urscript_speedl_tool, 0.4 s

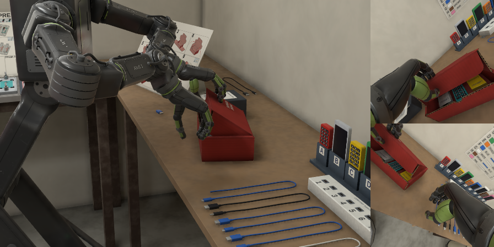R 13 541 1374, -1 100 1, 97 1 23, 29, tips 15 25 124, 21 69 125, 4 69 126, -13 69 121, -28 71 109. L 80 536 1627, 38 93 1, -93 38 -2, 35, tips 15 -22 124, 21 -71 125, 4 -72 125, -12 -70 121, -27 -69 110. Base. Camera 1471, 0 35 94, 100 1 0

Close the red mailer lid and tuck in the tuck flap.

speedl(in_tool([0.000, 0.004, 0.002, 0.00, 0.01, 0.00]), a=5) # right
rq_move(179) # right
set_thumb([0.000, 0.000, 0.000]) # right
set_index([0.000, 0.000, 0.000]) # right
set_middle([0.000, 0.000, 0.000]) # right
set_ring([0.000, 0.000, 0.000]) # right
set_little([0.000, 0.000, 0.000]) # right
speedl(in_tool([0.000, 0.012, 0.013, 0.06, 0.00, 0.00]), a=5) # left
rq_move(202) # left
set_thumb([0.000, 0.000, 0.000]) # left
set_index([0.000, 0.000, 0.000]) # left
set_middle([0.000, 0.000, 0.000]) # left
set_ring([0.000, 0.000, 0.000]) # left
set_little([0.000, 0.000, 0.000]) # left
set_base([0.000, 0.000, 0.000])
